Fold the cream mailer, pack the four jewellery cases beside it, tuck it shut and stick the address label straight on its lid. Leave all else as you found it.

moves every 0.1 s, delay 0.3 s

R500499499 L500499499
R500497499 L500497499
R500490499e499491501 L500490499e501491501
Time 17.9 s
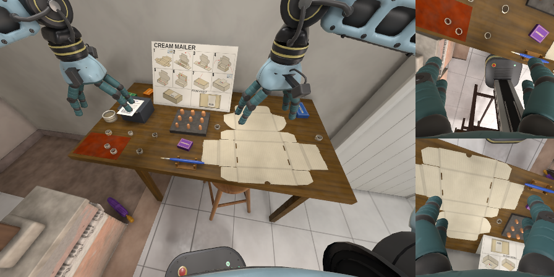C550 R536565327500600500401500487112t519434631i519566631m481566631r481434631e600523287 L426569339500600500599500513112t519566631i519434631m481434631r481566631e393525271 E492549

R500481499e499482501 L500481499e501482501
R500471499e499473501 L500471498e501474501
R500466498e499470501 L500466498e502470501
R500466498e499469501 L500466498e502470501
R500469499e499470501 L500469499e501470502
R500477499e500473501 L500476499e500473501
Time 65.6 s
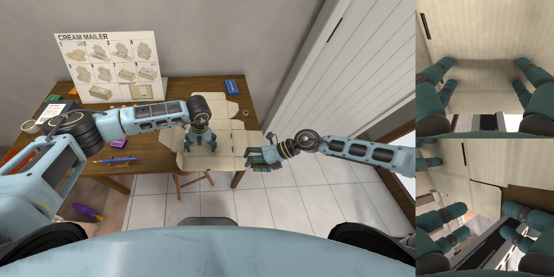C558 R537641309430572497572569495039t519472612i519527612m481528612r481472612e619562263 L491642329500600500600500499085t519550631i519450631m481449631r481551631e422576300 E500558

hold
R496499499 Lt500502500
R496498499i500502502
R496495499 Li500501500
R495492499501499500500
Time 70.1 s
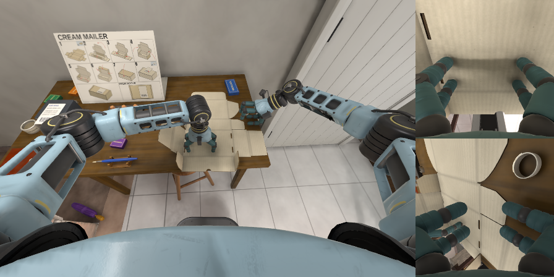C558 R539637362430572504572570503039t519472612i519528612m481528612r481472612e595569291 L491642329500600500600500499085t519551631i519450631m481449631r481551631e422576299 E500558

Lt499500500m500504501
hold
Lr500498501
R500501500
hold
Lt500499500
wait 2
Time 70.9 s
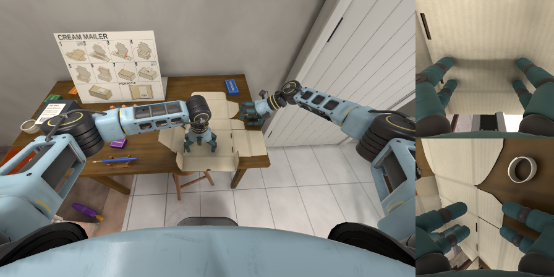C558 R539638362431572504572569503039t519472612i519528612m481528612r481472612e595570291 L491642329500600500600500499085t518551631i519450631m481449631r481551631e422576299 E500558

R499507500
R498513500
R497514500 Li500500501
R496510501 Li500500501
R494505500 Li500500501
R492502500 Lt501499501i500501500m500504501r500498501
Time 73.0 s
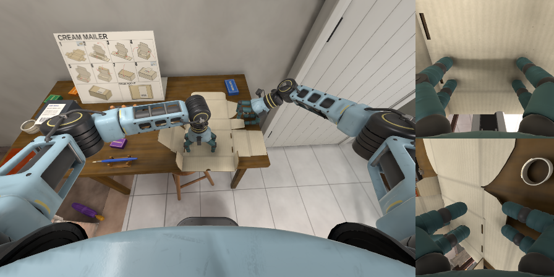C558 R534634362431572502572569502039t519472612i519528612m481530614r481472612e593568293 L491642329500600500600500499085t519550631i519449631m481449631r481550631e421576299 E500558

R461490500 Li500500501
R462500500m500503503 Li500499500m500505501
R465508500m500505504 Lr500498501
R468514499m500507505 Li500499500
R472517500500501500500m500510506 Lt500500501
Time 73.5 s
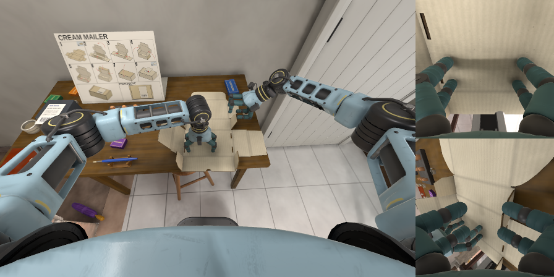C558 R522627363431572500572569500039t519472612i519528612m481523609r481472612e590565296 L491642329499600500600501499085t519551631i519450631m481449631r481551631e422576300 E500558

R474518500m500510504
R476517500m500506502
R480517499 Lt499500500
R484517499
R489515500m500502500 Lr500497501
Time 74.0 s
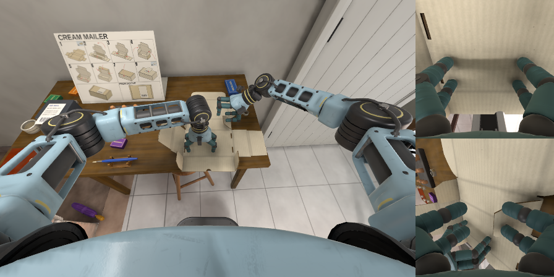C558 R511633363431572500572569499039t519472612i519528612m481530614r481472612e583568298 L491642329500600500600500499085t519551631i519450631m481450631r481551631e422576299 E500558

R492513500
Rm500501499
R499502500m500500499
R508484500m500501499 Lt500499501
R519465499500500499500 Li500498500
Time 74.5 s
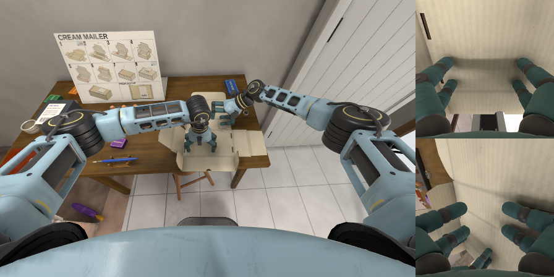C558 R507638362431572501572569499039t519472612i519528612m481530614r481472612e578571299 L491642329500600500600500499085t518551631i519450631m481450631r481551631e422576299 E500558

R531455495500500494500 Lm500504501
R540456488500500487500m500501499e537457493 Lm500504500
R546471480500500477500m500500499
R548486474499500471500 Lt500498500i500504500m500505500r500495500
R537497478499500475500 Lt500494500i500510501m500510501r500490501
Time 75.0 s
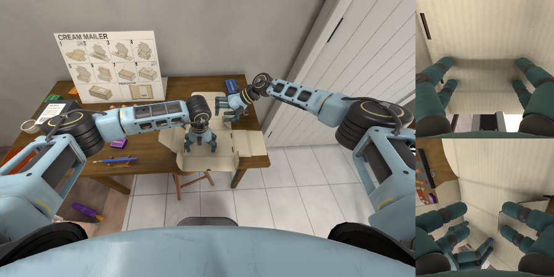C558 R514628361434575501575566499039t519472612i519528612m481529613r481472612e587563298 L491642329500600500600500499086t518551631i519449631m481449631r481551631e422576299 E500558

R523500487 Lt500493500i500513501m500512501r500488501
Rm500501500 Li500510501m500510501r500490501
Lt500496501i500507501m500507501r500493501
Lt500498501i500505501m500504501r500495501
Lt500499501i500503501m500503501r500496501
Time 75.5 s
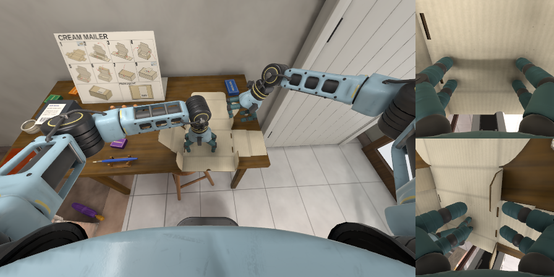C558 R527625355456590501590544499039t519472612i519528612m481528612r481472612e594552295 L491642329500600500600500499082t518549631i519450631m481450631r481550631e422576299 E500558

R499501500500500499500t500503497i500497497m500497497r500503497 Lt501500500i500502500m500502500r500497500
R499502500500500495500r500507497 Lr500498500
R498503499500500491500r500503498 Lt500501500i500501500m500501500
R497504499500499488500t500504499i500496499m500496499r500503498 Lm500501501
R497505499500500487500t500501500i500499500m500499500r500502499 Lr500499501
R497505500500500486500t500504498i500494497m500494497r500507496 Lm500500501
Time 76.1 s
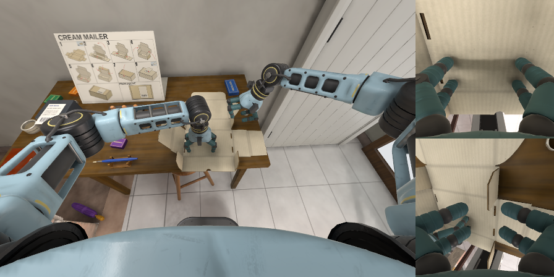C558 R528625354461592501592539499034t519475609i519525609m481525609r481476610e593551296 L491642329500600501600500499082t518549631i519450631m481450630r481550631e421576299 E500558

R497505500500500486500t500501500i500499500m500499500r500501500
R497505500500500486500t500504498i500494497m500494497r500505497
R497506499500500485500t500499501i500501501m500501501r500499501 Lr500499500
R496509500500500482500t500502499i500496499m500496499r500504499
R496513499500500480500t500500501i500501502m500501502r500498502
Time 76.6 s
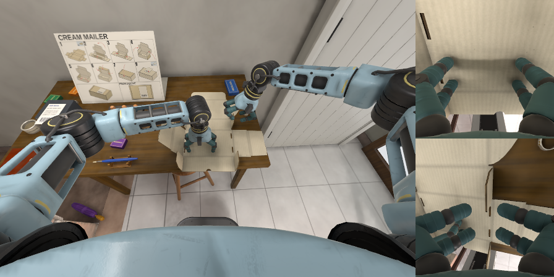C558 R527627354477597500597523499026t519479608i519521608m481521608r481480608e586548299 L491642329500600500600500499082t518549631i519450631m481451631r481551631e422576299 E500558

R496517500500500484500i500501501
R497519500
R499520500500500495500
R500520500m500501500
R500515500
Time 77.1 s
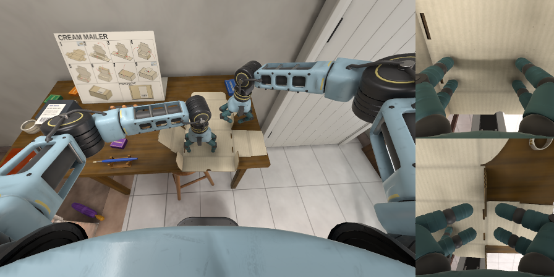C558 R527632354497600500600503499025t519479609i519520609m481520609r481480609e576547303 L491642329500600500600500499082t518549631i519450631m481451631r481551631e422576299 E500558

hold
hold
hold
hold
Rt500505500i500495500m500495500r500505500
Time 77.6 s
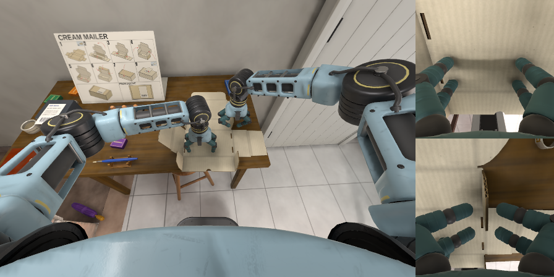C558 R526637354500600500600500499025t519479609i519521609m481521609r481479609e574550304 L491642329500600501600500499082t518549631i519450631m481451631r481551631e422576299 E500558

hold
Rt500505500m500495500r500505500
Rt500505500i500495500m500495500r500505500
Rt500505500i500495500m500495500r500505500
Rt500505500i500495500m500495500r500505500
Rt500505500i500495500m500495500r500505500
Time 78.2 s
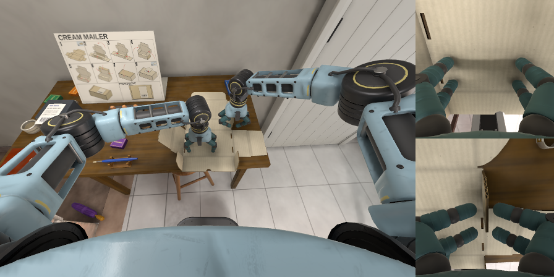C558 R526638354500600500600500499016t519485609i519516609m481516609r481484609e574550304 L491642329500600501600500499082t518549631i519450631m481451631r481551631e422576299 E500558

Rt500505500i500495500m500495500r500505500
Rt500505500i500495500m500495500r500505500
Rt500504500i500495500m500495500r500505500
Rt500501499i500498499m500499499r500502499
Rt500503497i500494495m500495496r500505496
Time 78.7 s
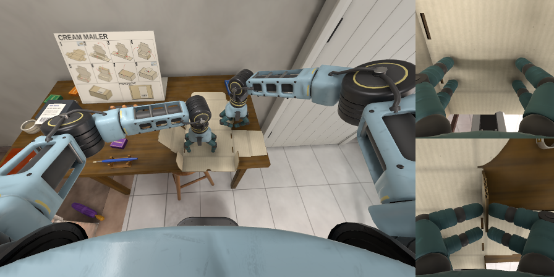C558 R526638354500600500600500499001t519492609i519509609m481509609r481491609e574550304 L491642329500600501600500499082t518549631i519450631m481451631r481551631e422576299 E500558

Rt500506494i500490491m500491492r500508492
Ri500489490m500490491r500509491
Rt500507494i500489491r500510492
Rt500507495i500489492m500491493r500509493
hold
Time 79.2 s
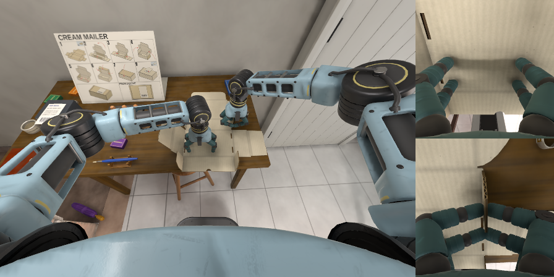C558 R526638354500600500600500499000t519494608i519507608m481505607r481495607e574550304 L491642329500600501600500499082t518549631i519450631m481451631r481551631e422576299 E500558

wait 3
R499500499
R498499499
R495499498
R494498496501500500500
R492497492503500500500
R494497487505500500500e506488498
R496497482506500500500e509484497
R498498477507500500500
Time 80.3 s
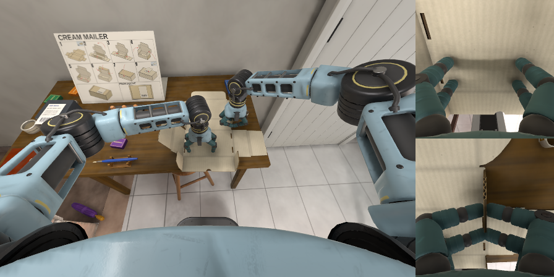C558 R525637353500600500600500499000t519494608i519507608m481505607r481495607e574549304 L491642329500600500600500499082t518549631i519450631m481451631r481551631e422576299 E500558

R499501473508500500500
R500504471508500500500
R499508471508499500500e514496495
R499512473507499500500e513505496
R499515477507499500500e511510497
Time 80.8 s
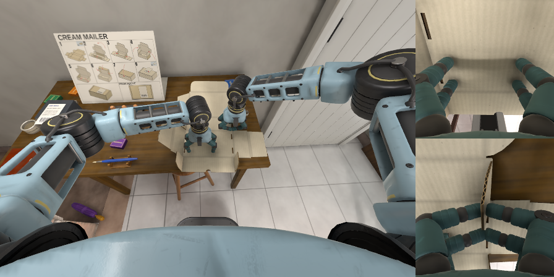C558 R524637347500600510600500499000t519494609i519507608m481505607r481495607e578543302 L491642329500600500600500499083t518549631i519450631m481450631r481550631e422576299 E500558

R499515481506500500500e507507498
R499514486504500500500
R499511490
R499507495i500491494
R500500501498500500500
